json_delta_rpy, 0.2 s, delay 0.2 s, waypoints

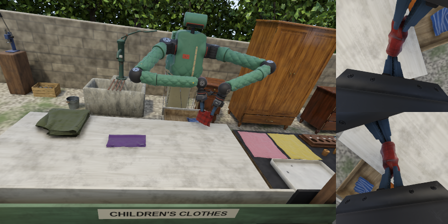R 687 45 961, 29 18 -94, 79 -60 13, 9. L 740 111 962, 2 -18 -98, -79 60 -13, 2. Base. Camera 1838 -406 1565, -86 14 -48, 9 99 12

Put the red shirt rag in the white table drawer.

{"right": {"position": {"x": -30.3, "y": 0.1, "z": -0.1}, "rotation": {"roll": -2.6, "pitch": -0.4, "yaw": 13.6}, "grip": 0.05}, "left": {"position": {"x": -47.7, "y": 11.1, "z": -0.2}, "rotation": {"roll": -2.6, "pitch": -0.4, "yaw": 13.8}, "grip": 0.00}, "base": {"forward": 0.0, "left": 0.1, "turn_left": 0.0}}
